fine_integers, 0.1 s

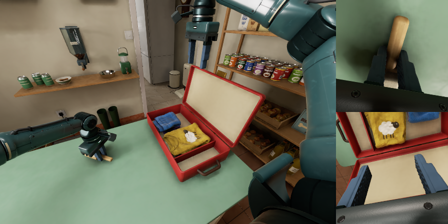R 495 -342 401, 0 0 -100, 100 0 0, 65. L 562 81 16, 0 1 -100, -72 69 0, 17. Base. Head -26 35. Camera 108 -38 521, 73 -35 -58, -43 -90 0
49519,-34165,40118,-22262,-22166,-40,6458,56215,8135,1649,-12356,28832,94,1685,0,0,0,-4499,6194

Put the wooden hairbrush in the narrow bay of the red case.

49513,-34170,40143,-22287,-22135,-30,6458,56192,8081,2627,-12608,28687,142,896,-18,0,0,-4473,6201
